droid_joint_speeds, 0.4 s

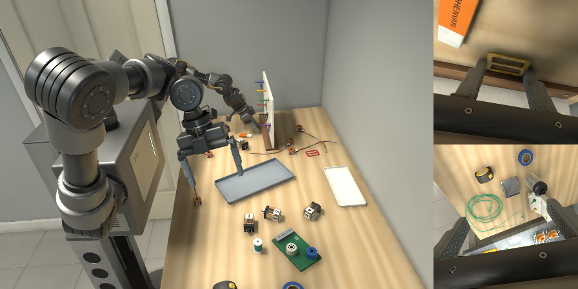R joints 162 16 -114 125 -71 47 -84, 370 -186 388, 21 -26 -94, 98 3 21, 110. L joints 108 86 -129 95 -39 -6 99, 484 630 16, 50 2 -86, -4 100 0, 54. Torso joints 685. Base. Camera 465 -776 879, -11 82 -56, 99 6 -11

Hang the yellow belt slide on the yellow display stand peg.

[0.00, 0.00, 0.00, 0.01, 0.00, 0.00, 0.01, 0.00, 0.02, 0.61, 0.34, 0.49, 0.23, -0.22, -0.33, 0.60, 0.001, 0.000, 0.000, 0.000]
